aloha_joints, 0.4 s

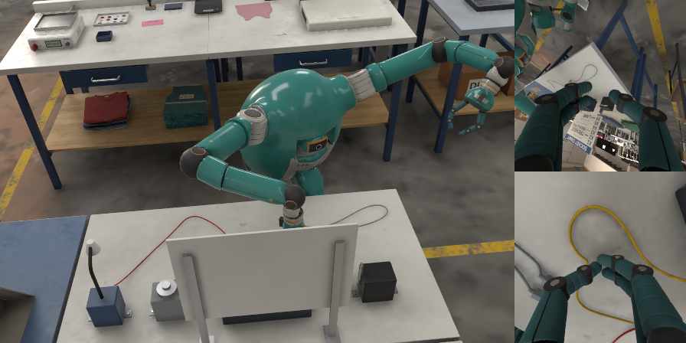R joints 119 89 -93 113 100 -76 107, 482 -300 23, 1 1 -100, 51 -86 -1, 0, tips 0 -6 142, 12 4 144, -12 9 145. L joints 152 103 -109 87 -34 91 47, 476 338 247, 0 -64 -77, 87 38 -32, 24, tips 0 21 145, 12 -20 146, -12 -20 146. Torso joints 347. Base. Camera 1350 -842 1207, -69 34 -64, 48 88 -5
[2.648, 1.796, -1.899, 1.512, -0.599, 1.587, 0.819, 0.19, 0.000, 0.021, 0.145, 0.012, -0.020, 0.146, -0.012, -0.020, 0.146, 2.085, 1.559, -1.617, 1.977, 1.738, -1.330, 1.872, 0.00, 0.000, -0.006, 0.142, 0.012, 0.004, 0.144, -0.012, 0.009, 0.145, 0.347, 0.000, 0.000, 0.000]

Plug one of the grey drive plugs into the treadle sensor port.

[2.648, 1.796, -1.899, 1.512, -0.599, 1.587, 0.819, 0.19, 0.000, 0.021, 0.145, 0.012, -0.019, 0.147, -0.012, -0.019, 0.147, 2.085, 1.559, -1.617, 1.977, 1.738, -1.329, 1.872, 0.18, 0.000, -0.020, 0.146, 0.012, 0.019, 0.147, -0.012, 0.019, 0.146, 0.347, 0.000, 0.000, 0.000]
